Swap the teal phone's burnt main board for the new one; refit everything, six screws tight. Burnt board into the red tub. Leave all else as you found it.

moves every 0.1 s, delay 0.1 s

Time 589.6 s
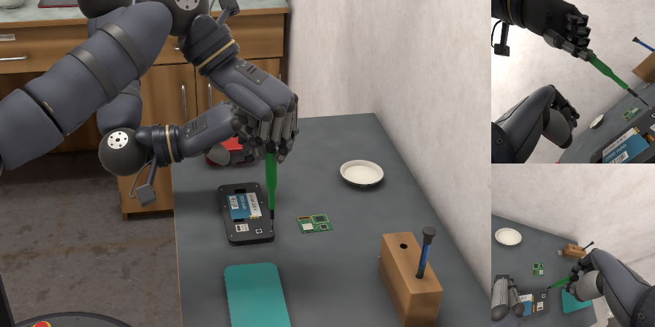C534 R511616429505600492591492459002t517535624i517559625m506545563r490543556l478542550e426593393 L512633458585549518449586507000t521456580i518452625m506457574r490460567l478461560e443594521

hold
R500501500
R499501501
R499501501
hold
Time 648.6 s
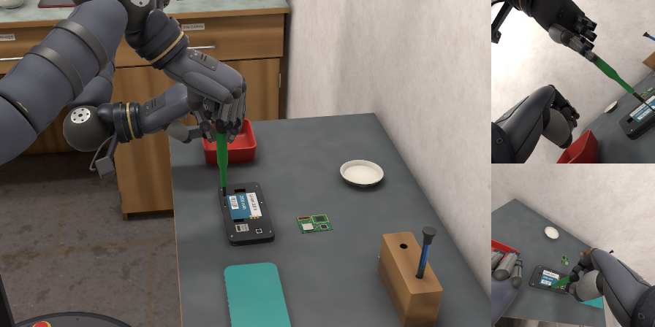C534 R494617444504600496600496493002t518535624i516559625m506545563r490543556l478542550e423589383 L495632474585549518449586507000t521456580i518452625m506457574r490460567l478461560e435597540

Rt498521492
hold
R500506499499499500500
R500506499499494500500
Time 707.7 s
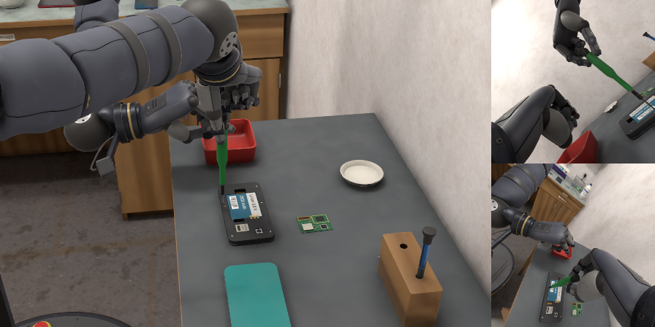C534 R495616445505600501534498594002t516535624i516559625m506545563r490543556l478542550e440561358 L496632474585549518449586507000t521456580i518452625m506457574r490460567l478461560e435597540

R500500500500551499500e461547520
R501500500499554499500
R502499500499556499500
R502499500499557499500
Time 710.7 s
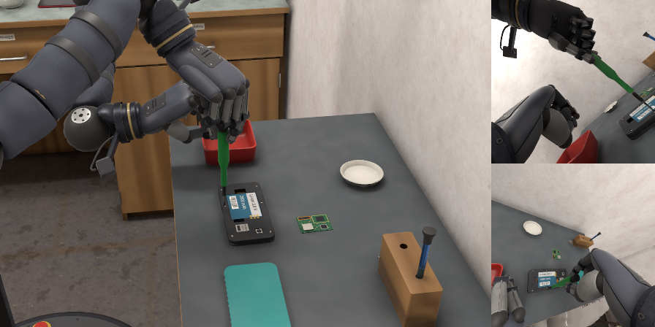C534 R495617445500600495590497456002t516535624i516559625m506545563r490543556l478542550e424595399 L496632474585549518449586507000t521456580i518452625m506457574r490460567l478461560e435597540

R500497500
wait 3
R500500500
R500501500
R500502500
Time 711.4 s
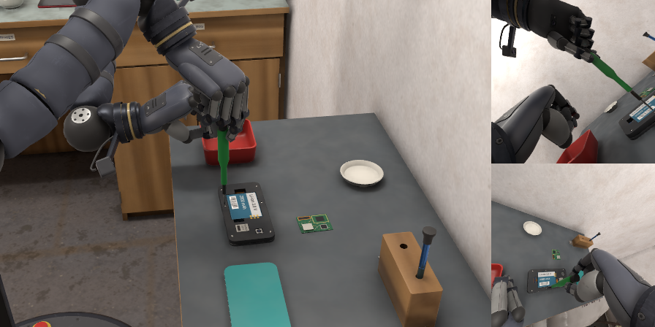C534 R495616445500600495590497456002t516535624i516559625m506545563r490543556l478542550e424595399 L496632474585549518449586507000t521456580i518452625m506457574r490460567l478461560e435597540

R500503500
hold
R500501500
hold
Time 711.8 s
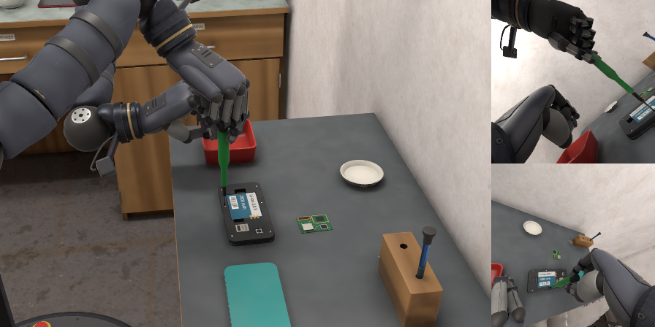C534 R495617445500600495590497456002t516535624i516559625m506545563r490543556l478542550e424595399 L495632474585549518449586507000t521456580i518452625m506457574r490460567l478461560e435597540

hold
R500499500
R500497500
hold
R500500500
R500502500t501519493
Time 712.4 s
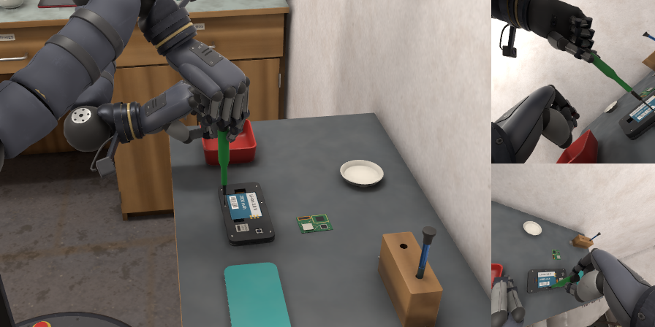C534 R495617445500600495590497456002t516535624i516559625m506545563r490543556l478542550e424595399 L496632474585549518449586507000t521456580i518452625m506457574r490460567l478461560e435597540

R500502500
R500501500
R500501500
hold
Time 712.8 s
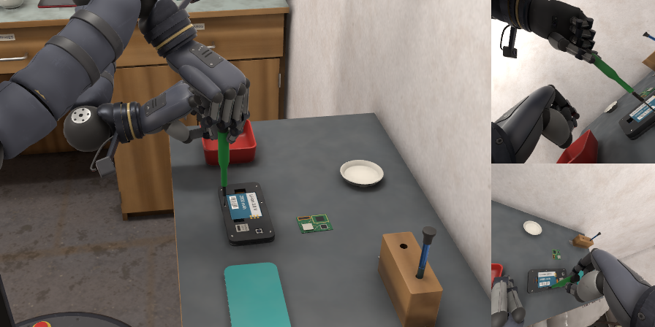C534 R495617445500600495590497456002t515535624i516559625m506545563r490543556l478542550e424595399 L496632474585549518449586507000t521456580i518452625m506457574r490460567l478461560e435597540

hold
R500499500
R500497500
R500497500
R500498500
hold
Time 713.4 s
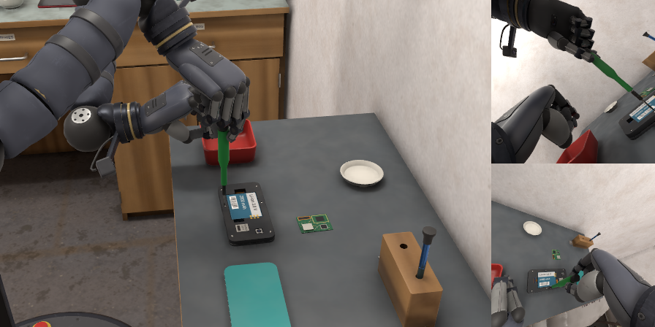C534 R495616445500600495590497456002t515535624i516559625m506545563r490543556l478542550e424595399 L496632474585549518449586507000t521456580i518452625m506457574r490460567l478461560e435597540

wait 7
R500501501
R501502501t503518493
hold
R500502500
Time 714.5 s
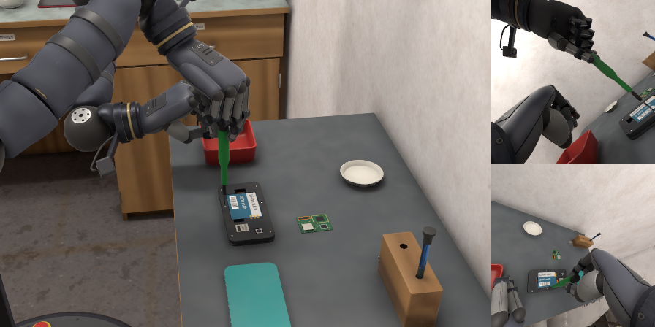C534 R495617445500600495590497456002t515535624i516559625m506545563r490543556l478542550e424595399 L496632474585549518449586507000t521456580i518452625m506457574r490460567l478461560e435597540

R500502500
hold
R500501500
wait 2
R500498500e503499498
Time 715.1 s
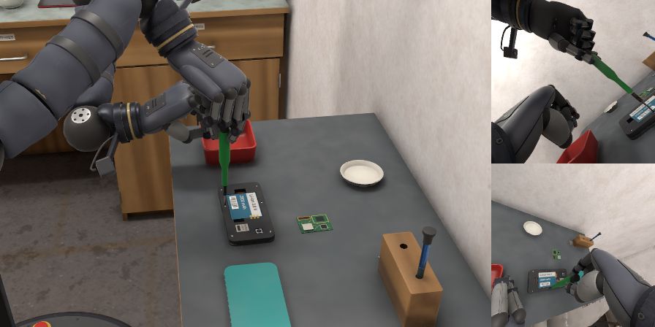C534 R495617445500600495590497456002t515535624i516559625m506545563r490543556l478542550e424595399 L496632474585549518449586507000t521456580i518452625m506457574r490460567l478461560e435597540

R500496500e504499498
hold
hold
hold
R499501500
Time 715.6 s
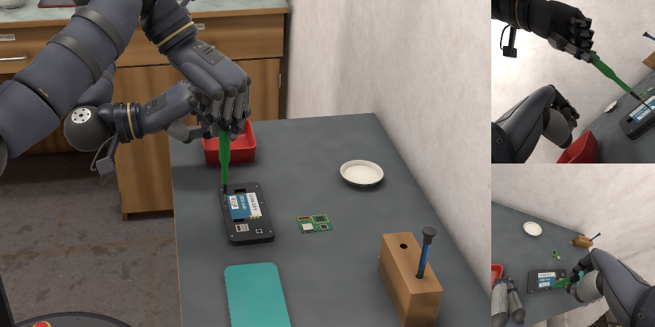C534 R495616445500600495590497456002t515535624i516559625m506545563r490543556l478542550e425595399 L496632474585549518449586507000t521456580i518452625m506457574r490460567l478461560e435597540

R500501499
R500502499
R500502499
R500502500
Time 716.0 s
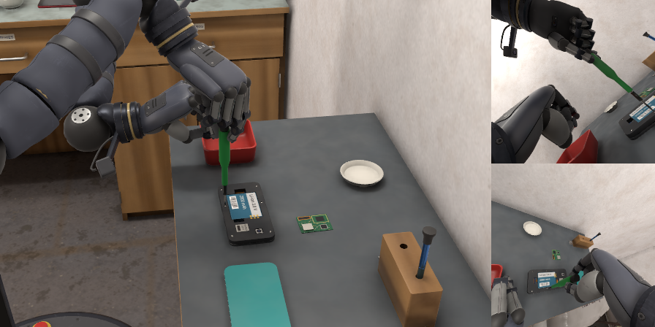C534 R495617445500600495590497456002t515535624i516559625m506545563r490543556l478542550e424595399 L496632474585549518449586507000t521456580i518452625m506457574r490460567l478461560e435597540

R500501500
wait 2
R500501500
hold
R500502500
hold
R499502500
R499503500500499500500
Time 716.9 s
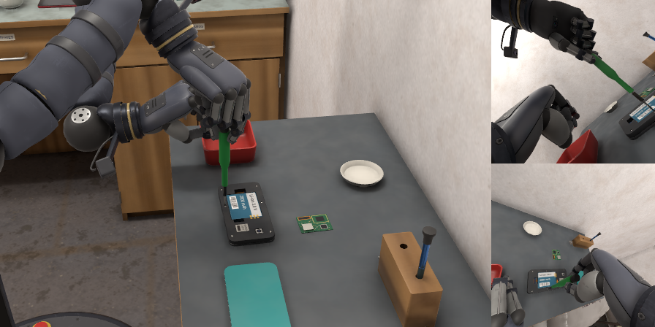C534 R495617445500600495590497456002t515535624i516559625m506545563r490543556l478542550e424595398 L495632474585549518449586507000t521456580i518452625m506457574r490460567l478461560e435597540

R499503500500493500500
R499503500500486501500
R500503499500477501500
R500503499500470500500
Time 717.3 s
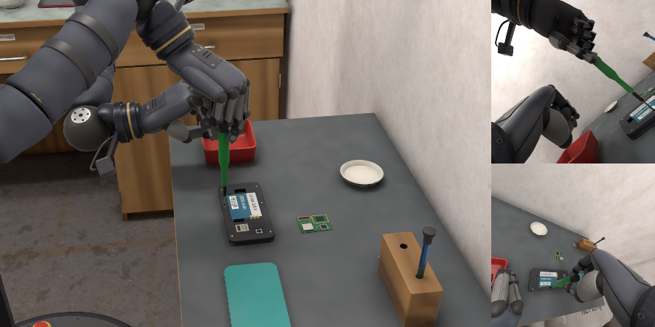C534 R495617445501600495597497475002t516535624i516559625m506545563r490543556l478542550e423593392 L495632474585549518449586507000t521456580i518452625m506457574r490460567l478461560e435597540

R500503499500467500500e501481458
R499503500500466500500
R500503500500465501500
R499503500500465501500
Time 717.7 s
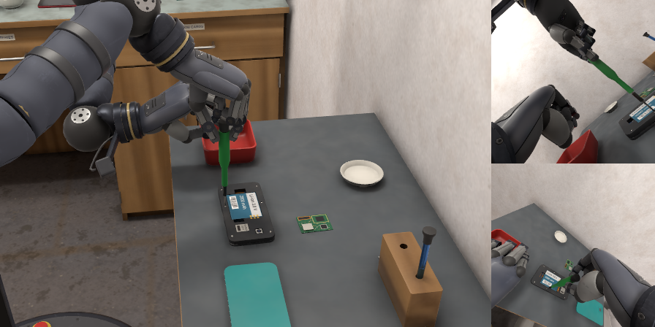C534 R495617445504600495597497524002t516535624i516559625m506545563r490543556l478542550e425585376 L495632474585549518449586507000t521456580i518452625m506457574r490460567l478461560e435597540

R500503500501466501500
R500503500501467500500
R500502499501473500500
R500502499500481501500
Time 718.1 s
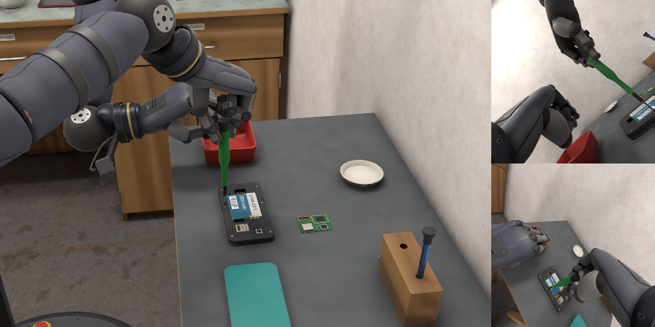C534 R495617445506600498577497564002t515535624i516559625m506545563r490543556l478542550e429575365 L495632474585549518449586507000t521456580i518452625m506457574r490460567l478461560e435597540

R499502499500489501500
hold
hold
R500503500
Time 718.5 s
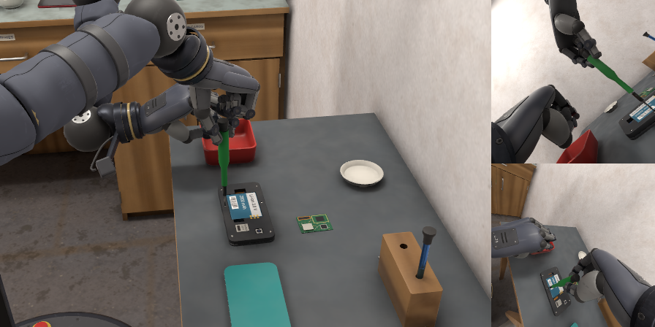C534 R495617445505600498570497571002t515535624i516559625m506545563r490543556l478542550e430573363 L496632474585549518449586507000t521456580i518452625m506457574r490460567l478461560e435597540

R500503500500499500500
R500503500500493500500
R500503499500486500500
R500503499500477500500
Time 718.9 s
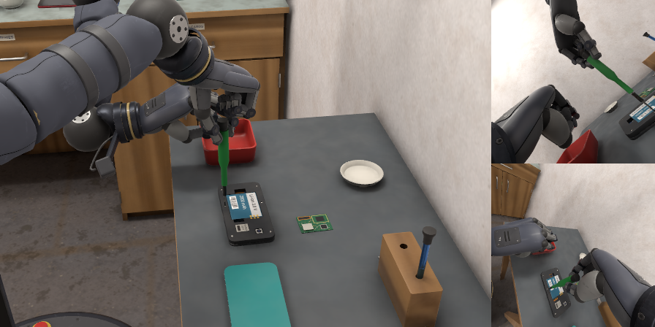C534 R495617446506600499562497578002t515535624i516559625m506545563r490543556l478542550e432571362 L495632474585549518449586507000t521456580i518452625m506457574r490460567l478461560e435597540

R500503499499470501500
R500503499499466501500
R500503499500466501500
R499503499501466500500
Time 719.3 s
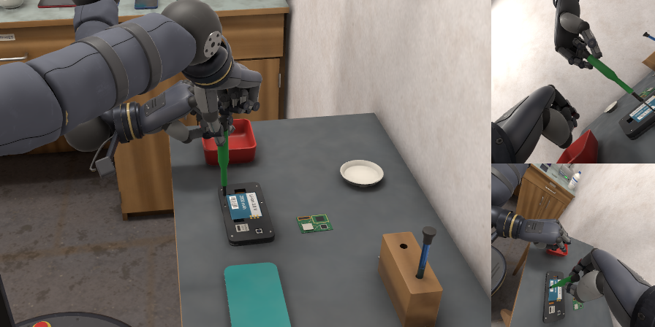C534 R495617446506600501527498596002t515535624i516559625m506545563r490543556l478542550e438565360 L495632474585549518449586507000t521456580i518452625m506457574r490460567l478461560e435597540

R499503500500466500500
R499503500500465501500
R499503499500466501500
R500502499500473500500
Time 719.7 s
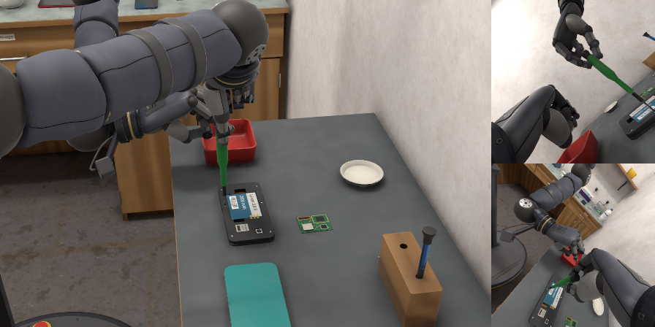C534 R494617446504600504472497596002t515535624i516559625m506545563r490543556l478542550e449562365 L495632474585549518449586507000t521456580i518452625m506457574r490460567l478461560e435597540

R500502500500480500500
R499502500500489501500
hold
hold
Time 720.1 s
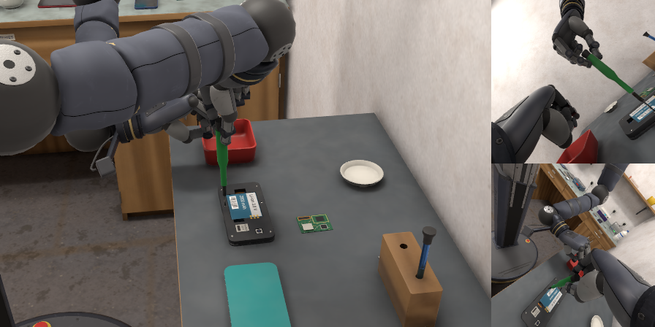C534 R494617446503600505455497589002t515535624i516559625m506545563r490543556l478542550e452562368 L495632474585549518449586507000t521456580i518452625m506457574r490460567l478461560e435597540

hold
R500503500499493500500
R500503500499484500500
R500503500500476500500
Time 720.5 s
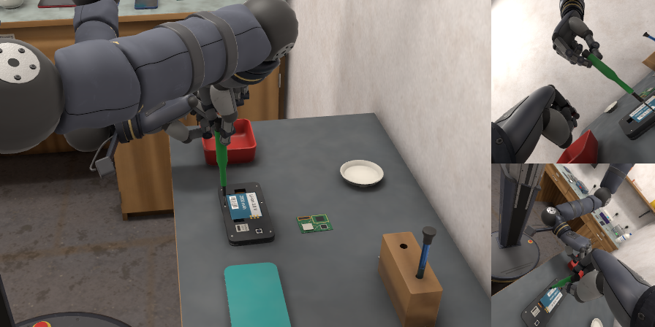C534 R494617446503600505449497586002t515535624i516559625m506545563r490543556l478542550e453562369 L495632474585549518449586507000t521456580i518452625m506457574r490460567l478461560e435597540

R501503499500470500500
R500503499500467500500
R500503499499466500500t502518494i503480492
R500502499499465500500
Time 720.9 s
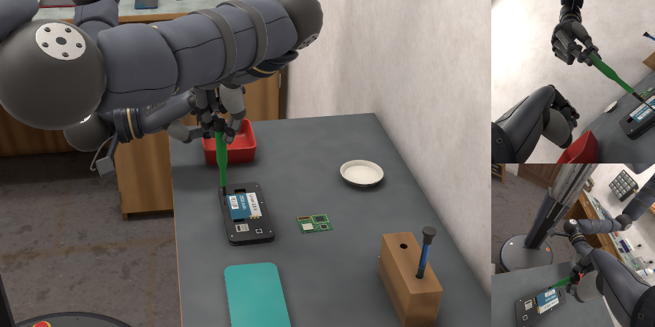C534 R494617446501600506417497556002t515535624i516559625m506545563r490543556l478542550e461561377 L495632474585549518449586507000t521456580i518452625m506457574r490460567l478461560e435597540

R500502499499465500500
R500503500499466501500e518492523
R500503500499467501500e519487522
R501502499500473500500e516484515
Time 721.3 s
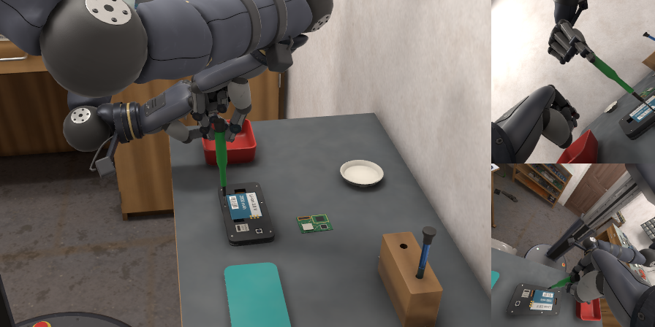C534 R494617446498600505400498510002t515534624i516559625m506545563r490543556l478542550e469559386 L495632474585549518449586507000t521456580i518452625m506457574r490460567l478461560e435597540

R501502499500480500500e513485511
R500503499500489500500
hold
hold
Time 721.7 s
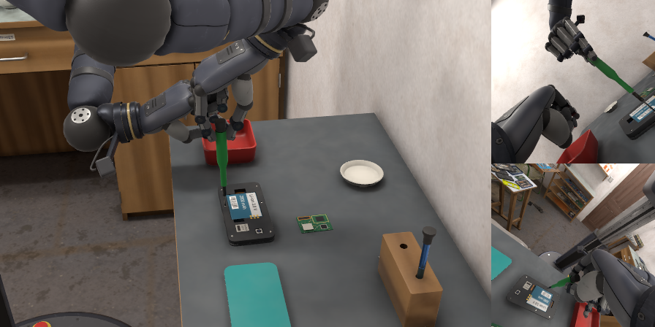C534 R494617445497600505401498485002t515534624i516559625m506545563r490543556l478542550e474553391 L495632474585549518449586507000t521456580i518452625m506457574r490460567l478461560e435597540

hold
R500501499
R500500500
R500498500e503495500
R500496500499501500500e504491499
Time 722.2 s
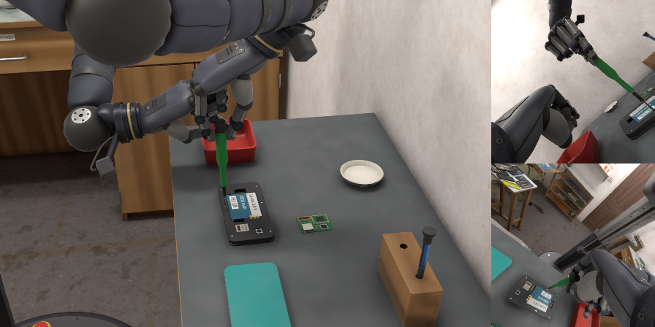C534 R494617445497600505401498485003t515534624i516559625m506545563r490543556l478542550e474553391 L496632474585549518449586507000t521456580i518452625m506457574r490460567l478461560e435597540

R501496499500511501500e501491493
R501498500500524501500e495497486
R501500499500539501500
R500500500500550501500
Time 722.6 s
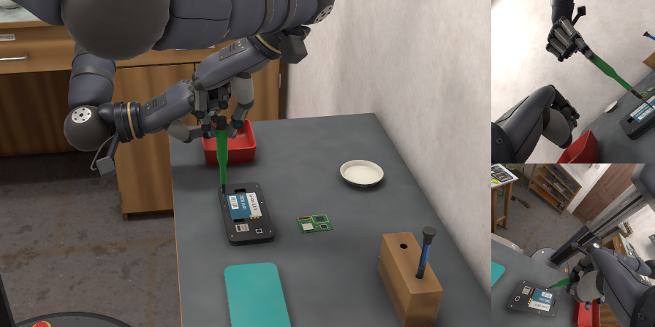C534 R495616446497600505400497509003t515534624i516559625m506545563r490543556l478542550e474550388 L496632474585549518449586507000t521456580i518452625m506457574r490460567l478461560e435597540

R499500499501555500500
R499500499501556499500
R499499500500557500500
R499499501500556500500
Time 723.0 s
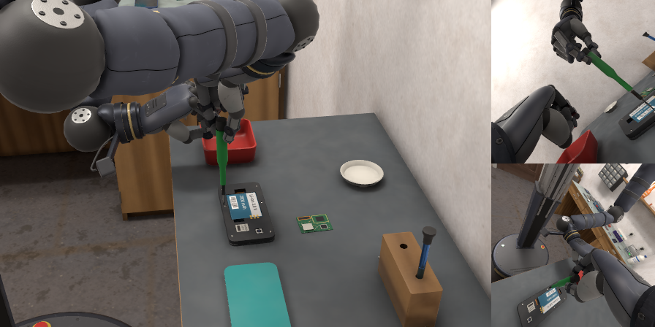C534 R495616445501600505438497578003t515534624i516559625m506545563r490543556l478542550e462554372 L496632474585549518449586507000t521456580i518452625m506457574r490460567l478461560e435597540

R500499501501552499500
R500500501501549499500
R499500501500547499500e469510484
R499500502500545500500e464528495
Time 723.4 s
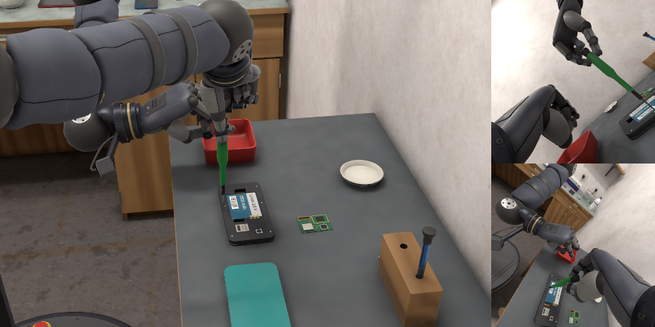C534 R495616445505600502518497598003t515534624i516559625m506545563r490543556l478542550e444556357 L496632474585549518449586507000t521456580i518452625m506457574r490460567l478461560e435597540

R499499502501545500500e459543508
R500500501500548499500e458551520
R501500500499551499500
R502499500499554499500
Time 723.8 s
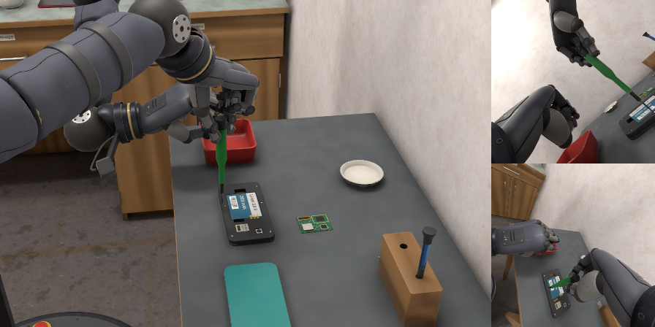C534 R494616445505600500570497571003t515534624i516559625m506545563r490543556l478542550e431570361 L496632474585549518449586507000t521456580i518452625m506457574r490460567l478461560e435597540

R502499500499556499500
R501500500499557499500
R500500500499556500500
R499500500499547500500
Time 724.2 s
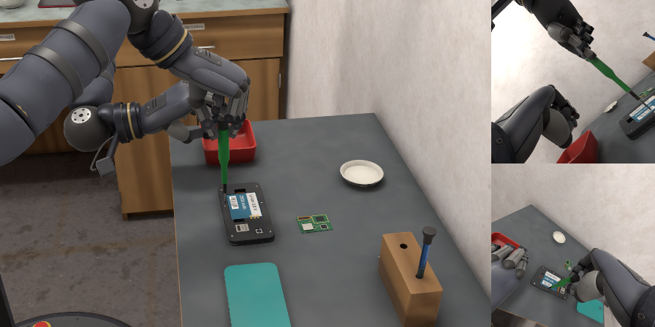C534 R495616445504600496600496498003t515534624i516559625m506545563r490543556l478542550e423588380 L496632474585549518449586507000t521456580i518452625m506457574r490460567l478461560e435597540

R499500501498535500500
R500500500498520500500
R500501500499507501500
hold
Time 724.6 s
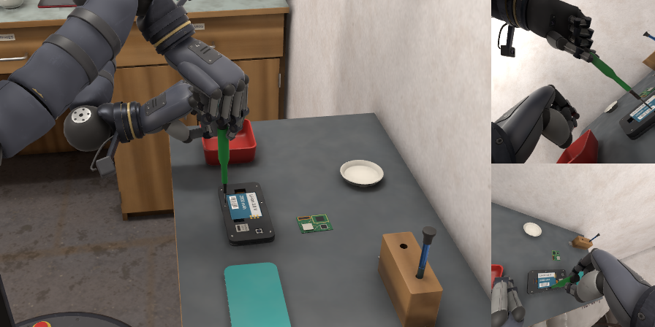C534 R495616445502600494590496456003t515534624i516559625m506545563r490543556l478542550e423596399 L496632474585549518449586507000t521456580i518452625m506457574r490460567l478461560e435597540

hold
hold
hold
hold
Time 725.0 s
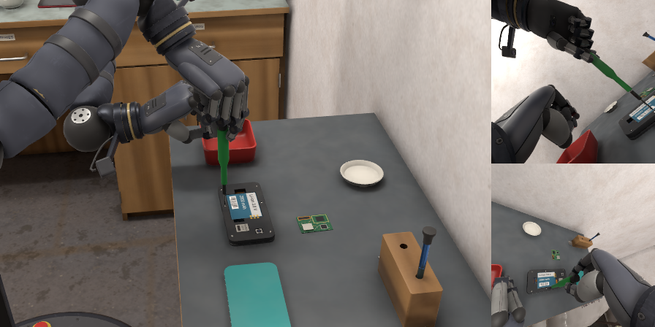C534 R495616445501600494590496456003t515534624i516559625m506545563r490543556l478542550e423596400 L496632474585549518449586507000t521456580i518452625m506457574r490460567l478461560e435597540

hold
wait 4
R500501500
R500502500
R500502500
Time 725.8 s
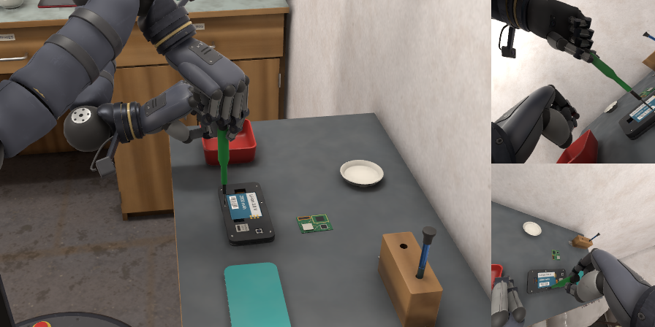C534 R495616445501600494590496456003t515534624i516559625m506545563r490543556l478542550e423596400 L496632474585549518449586507000t521456580i518452625m506457574r490460567l478461560e435597540

R500502500
hold
R499501500
Rt504519493i504481492
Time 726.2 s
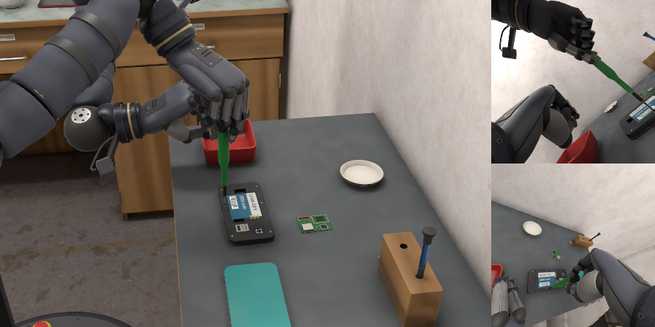C534 R495617445501600494590496456003t515534624i516559625m506545563r490543556l478542550e423596400 L496632474585549518449586507000t521456580i518452625m506457574r490460567l478461560e435597540

R500501500
hold
hold
hold
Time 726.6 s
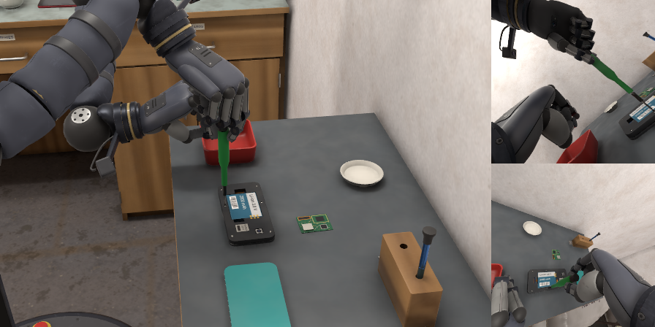C534 R495617445501600494590496456002t516534624i519558625m506545563r490543556l478542550e423596400 L496632474585549518449586507000t521456580i518452625m506457574r490460567l478461560e435597540

R500502500
R500503500
hold
R499503500500499500500
R499503500500493500500
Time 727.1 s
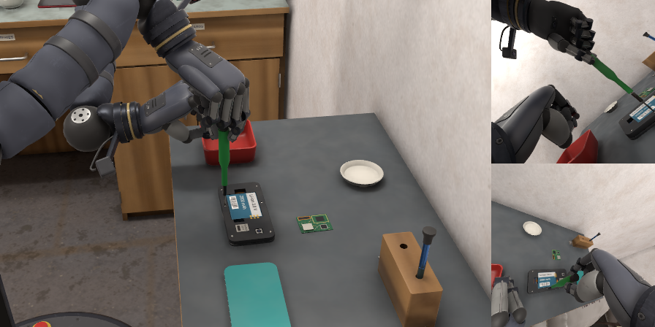C534 R495617445501600494590496456002t516534624i520558625m506545563r490543556l478542550e423596400 L495632474585549518449586507000t521456580i518452625m506457574r490460567l478461560e435597540

R499503500500486500500t505518494e499494480
R499503499500477501500
R500503498500470501500
R500503499500466500500
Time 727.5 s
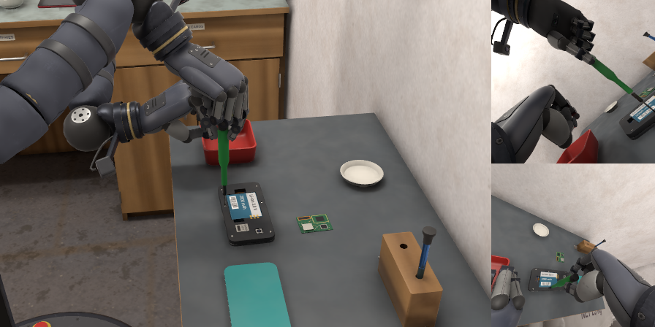C534 R495617445503600494598496480003t517534624i520558625m506545563r490543556l478542550e422592388 L495632474585549518449586507000t521456580i518452625m506457574r490460567l478461560e435597540

R500503499500466500500
R499503500500466501500
R499503500501465501500e509473461
R500503499501465500500
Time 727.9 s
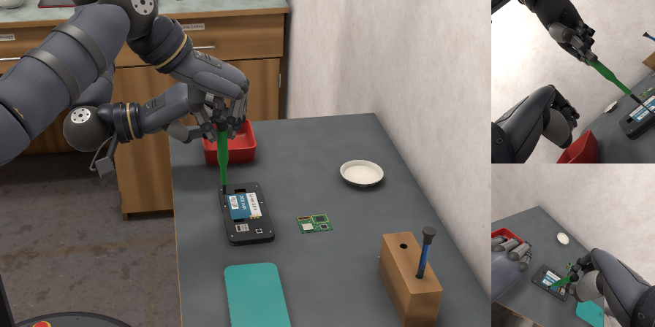C534 R495617445505600496597496523003t518534624i520558625m506545563r490543556l478542550e423586377 L495632474585549518449586507000t521456580i518452625m506457574r490460567l478461560e435597540

R500503498500467500500
R500503499500473501500
R500503499501481501500
R500503499501489500500
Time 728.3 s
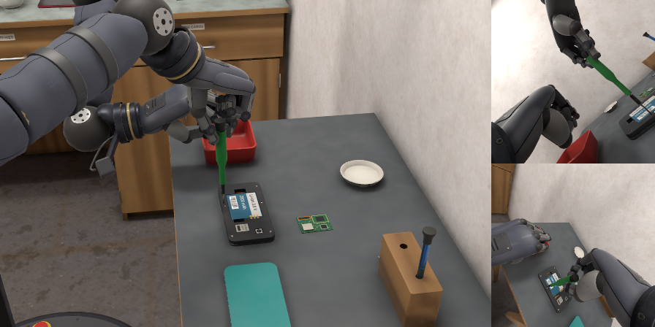C534 R495617445506600499574496567003t519534624i520558625m506545563r490543556l478542550e429573363 L495632474585549518449586507000t521456580i518452625m506457574r490460567l478461560e435597540

hold
hold
hold
R500501500
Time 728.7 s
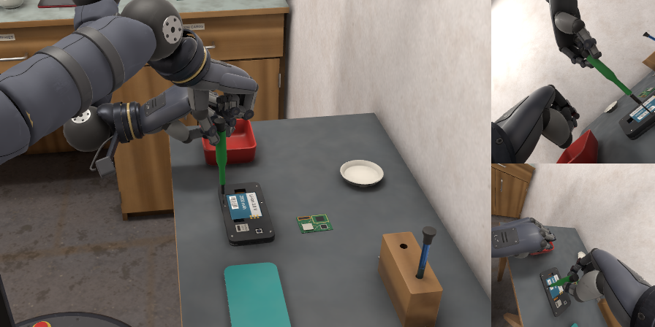C534 R495617445507600500570495571003t519534624i520558625m506545563r490543556l478542550e429572362 L495632474585549518449586507000t521456580i518452625m506457574r490460567l478461560e435597540

R500500500
R500498500
R500496501499502501500t503520493
R501496501500512501500
